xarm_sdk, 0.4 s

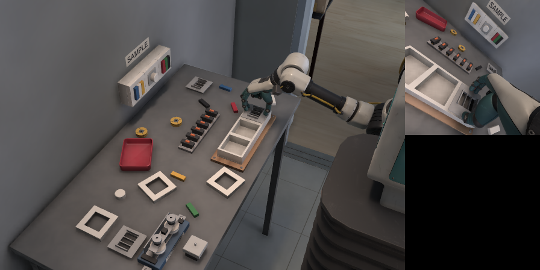R 464 -338 67, 0 0 -100, 100 0 0, 52, tips 15 13 124, 23 80 125, 6 81 125, -10 40 66, -22 39 60. Base. Camera 89 791 1042, 33 -65 -68, -89 -46 0
arm.set_servo_cartesian([463.6, -338.4, 66.8, 179.8, 0.1, 90.1])
arm.set_gripper_position(465)
arm.move_thumb(15.1, 13.1, 124.2)
arm.move_index(23.5, 80.2, 125.4)
arm.move_middle(6.0, 80.9, 125.5)
arm.move_ring(-9.9, 40.3, 66.0)
arm.move_little(-21.7, 38.9, 59.7)
base.move(0.0, 0.0, 0.0)

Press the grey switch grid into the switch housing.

arm.set_servo_cartesian([458.7, -338.5, 46.9, 180.0, -0.1, 90.1])
arm.move_thumb(15.3, 13.2, 124.3)
arm.move_index(23.5, 80.4, 125.4)
arm.move_middle(6.0, 81.3, 124.8)
arm.move_ring(-9.9, 40.3, 66.1)
arm.move_little(-21.6, 38.9, 59.9)
